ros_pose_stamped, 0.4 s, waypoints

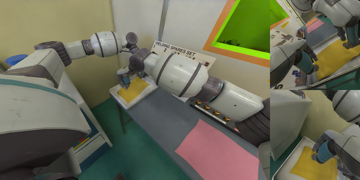R 472 443 75, 1 0 -100, -3 100 0, 10, tips 21 43 153, 30 73 154, 6 74 154. L 636 466 69, 0 -3 -100, -4 100 -3, 15, tips 21 -40 153, 30 -75 155, 6 -75 154. Base. Head 48 45. Camera 218 61 488, 47 53 -71, 74 -67 0
right_pose: {position: {x: 0.4722, y: 0.4432, z: 0.0747}, orientation: {x: -0.014, y: 1.000, z: 0.001, w: 0.003}}
right_gripper: {position: 0.0096}
right_thumb: {thumb_x: 0.0214, thumb_y: 0.0433, thumb_z: 0.1527}
right_index: {index_x: 0.0298, index_y: 0.0726, index_z: 0.1543}
right_middle: {middle_x: 0.0056, middle_y: 0.0741, middle_z: 0.1543}
left_pose: {position: {x: 0.6360, y: 0.4662, z: 0.0694}, orientation: {x: 0.019, y: -1.000, z: 0.016, w: 0.002}}
left_gripper: {position: 0.0152}
left_thumb: {thumb_x: 0.0215, thumb_y: -0.0395, thumb_z: 0.1529}
left_index: {index_x: 0.0298, index_y: -0.0750, index_z: 0.1545}
left_middle: {middle_x: 0.0058, middle_y: -0.0752, middle_z: 0.1543}
base: {forward: 0.0000, left: 0.0000, turn_left: 0.000}
head: {pan: 0.837, tilt: 0.785}

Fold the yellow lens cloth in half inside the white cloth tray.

right_pose: {position: {x: 0.4771, y: 0.4204, z: 0.0478}, orientation: {x: -0.028, y: 1.000, z: 0.003, w: 0.002}}
right_gripper: {position: 0.0129}
right_thumb: {thumb_x: 0.0216, thumb_y: 0.0413, thumb_z: 0.1532}
right_index: {index_x: 0.0298, index_y: 0.0749, index_z: 0.1541}
right_middle: {middle_x: 0.0056, middle_y: 0.0754, middle_z: 0.1541}
left_pose: {position: {x: 0.6489, y: 0.4609, z: 0.0440}, orientation: {x: 0.032, y: -0.999, z: 0.002, w: 0.000}}
left_gripper: {position: 0.0094}
left_thumb: {thumb_x: 0.0218, thumb_y: -0.0448, thumb_z: 0.1521}
left_index: {index_x: 0.0298, index_y: -0.0705, index_z: 0.1537}
left_middle: {middle_x: 0.0058, middle_y: -0.0732, middle_z: 0.1541}
base: {forward: 0.0000, left: -0.0001, turn_left: 0.000}
